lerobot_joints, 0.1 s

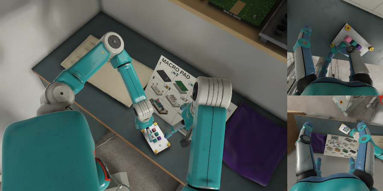R joints 122 17 -60 52 109 -115 -21, 419 35 559, 0 0 -100, -1 100 0, 126, tips 0 -73 123, 72 0 123, 0 72 123, -72 0 123. L joints 64 62 -92 120 -119 65 87, 363 258 78, 8 1 -100, 99 13 8, 10, tips 0 12 123, 76 0 122, 0 -12 123, -78 0 121. Torso joints 475. Base. Camera 194 -184 1245, 15 46 -88, 97 -25 4
{"right_j1.pos": 121.7, "right_j2.pos": 17.1, "right_j3.pos": -60.1, "right_j4.pos": 52.2, "right_j5.pos": 108.9, "right_j6.pos": -114.8, "right_j7.pos": -21.0, "right_grip.pos": 100, "right_thumb_x.pos": 0.0, "right_thumb_y.pos": -72.6, "right_thumb_z.pos": 123.2, "right_index_x.pos": 72.4, "right_index_y.pos": 0.0, "right_index_z.pos": 123.3, "right_middle_x.pos": 0.0, "right_middle_y.pos": 72.4, "right_middle_z.pos": 123.3, "right_ring_x.pos": -72.4, "right_ring_y.pos": 0.0, "right_ring_z.pos": 123.3, "left_j1.pos": 64.0, "left_j2.pos": 61.6, "left_j3.pos": -91.7, "left_j4.pos": 120.0, "left_j5.pos": -118.6, "left_j6.pos": 65.1, "left_j7.pos": 86.7, "left_grip.pos": 8, "left_thumb_x.pos": 0.0, "left_thumb_y.pos": 11.6, "left_thumb_z.pos": 122.7, "left_index_x.pos": 75.6, "left_index_y.pos": 0.0, "left_index_z.pos": 121.7, "left_middle_x.pos": 0.0, "left_middle_y.pos": -11.8, "left_middle_z.pos": 122.7, "left_ring_x.pos": -77.8, "left_ring_y.pos": 0.0, "left_ring_z.pos": 121.2, "t1.pos": 475.5, "forward.pos": 0.0, "left.pos": 0.0, "turn_left.pos": 0.0}

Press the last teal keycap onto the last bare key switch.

{"right_j1.pos": 121.7, "right_j2.pos": 17.0, "right_j3.pos": -60.1, "right_j4.pos": 52.2, "right_j5.pos": 108.9, "right_j6.pos": -114.8, "right_j7.pos": -20.9, "right_grip.pos": 100, "right_thumb_x.pos": 0.0, "right_thumb_y.pos": -72.5, "right_thumb_z.pos": 123.2, "right_index_x.pos": 72.3, "right_index_y.pos": 0.0, "right_index_z.pos": 123.3, "right_middle_x.pos": 0.0, "right_middle_y.pos": 72.3, "right_middle_z.pos": 123.3, "right_ring_x.pos": -72.3, "right_ring_y.pos": 0.0, "right_ring_z.pos": 123.3, "left_j1.pos": 63.8, "left_j2.pos": 53.6, "left_j3.pos": -89.5, "left_j4.pos": 113.9, "left_j5.pos": -119.0, "left_j6.pos": 68.2, "left_j7.pos": 95.0, "left_grip.pos": 0, "left_thumb_x.pos": 0.0, "left_thumb_y.pos": 1.0, "left_thumb_z.pos": 116.7, "left_index_x.pos": 76.0, "left_index_y.pos": 0.0, "left_index_z.pos": 121.5, "left_middle_x.pos": 0.0, "left_middle_y.pos": 4.1, "left_middle_z.pos": 113.9, "left_ring_x.pos": -78.3, "left_ring_y.pos": 0.0, "left_ring_z.pos": 120.9, "t1.pos": 475.5, "forward.pos": 0.0, "left.pos": 0.0, "turn_left.pos": 0.0}
